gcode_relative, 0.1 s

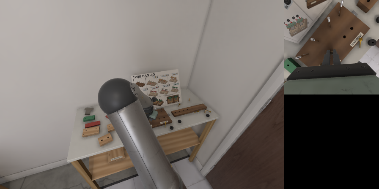R 530 -105 45, 24 -24 -94, -71 -70 0, 9. Base. Camera 15 123 676, 77 -25 -59, -31 -95 0

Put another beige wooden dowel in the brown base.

G91 G1 X0.0 Y0.2 Z-2.2 A0.0 B0.0 C0.0 S0.0
